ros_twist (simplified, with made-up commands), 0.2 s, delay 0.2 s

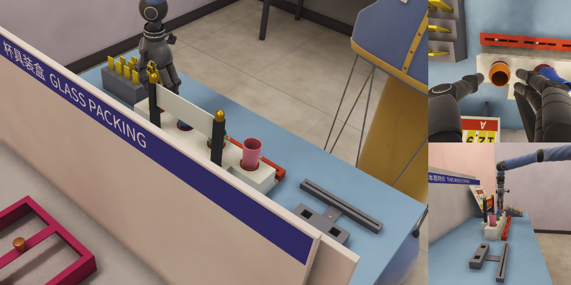R 790 -347 141, -1 1 -100, -27 96 1, 62, tips 0 -43 177, 15 41 178, -15 41 178. Base. Camera 1329 681 942, -45 -61 -65, -83 56 6

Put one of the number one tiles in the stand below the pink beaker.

twist: {linear: {x: 0.010, y: -0.089, z: 0.043}, angular: {x: 0.01, y: -0.01, z: 0.67}}
gripper: {position: 0.039}
thumb: {thumb_x: 0.000, thumb_y: 0.052, thumb_z: 0.000}
index: {index_x: 0.000, index_y: -0.052, index_z: 0.000}
middle: {middle_x: 0.000, middle_y: -0.051, middle_z: 0.000}
cmd_vel: {linear: {x: 0.000, y: 0.000}, angular: {z: 0.00}}
